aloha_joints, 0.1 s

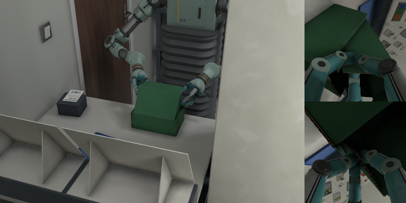R joints 21 42 -50 119 16 -49 41, 529 -125 121, 81 42 -41, 22 43 88, 1, tips 0 -5 146, 12 5 148, -6 3 146. L joints 17 32 -44 120 16 -58 -83, 525 89 122, 82 -39 -41, 56 50 65, 1, tips 0 5 146, 6 -4 145, -11 -8 148. Torso joints 490. Base. Camera 1935 469 1051, -79 -30 -54, -35 94 -1
[0.289, 0.554, -0.763, 2.102, 0.285, -1.013, -1.454, 0.01, 0.000, 0.005, 0.146, 0.006, -0.004, 0.145, -0.011, -0.008, 0.148, 0.375, 0.734, -0.868, 2.083, 0.277, -0.853, 0.720, 0.01, 0.000, -0.005, 0.146, 0.012, 0.005, 0.148, -0.006, 0.003, 0.146, 0.490, 0.000, 0.000, 0.000]

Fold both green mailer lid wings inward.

[0.294, 0.559, -0.770, 2.100, 0.293, -1.006, -1.461, 0.00, 0.000, -0.007, 0.140, -0.007, 0.004, 0.137, 0.004, 0.002, 0.138, 0.381, 0.737, -0.874, 2.081, 0.288, -0.848, 0.716, 0.00, 0.000, 0.001, 0.141, -0.004, -0.002, 0.138, 0.003, -0.002, 0.138, 0.490, 0.000, 0.000, 0.000]
